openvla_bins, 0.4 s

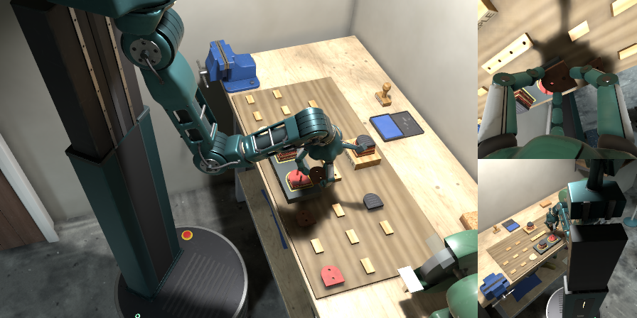R 217 38 1184, 2 66 75, -70 55 -47, 48, tips 0 -32 152, 28 16 151, -28 16 152. Base. Camera 1870, -1 -66 -75

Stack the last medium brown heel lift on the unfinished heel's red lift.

99 121 149 128 128 128 57 128 128 128 128 128 128 128 128 128 128 128 128
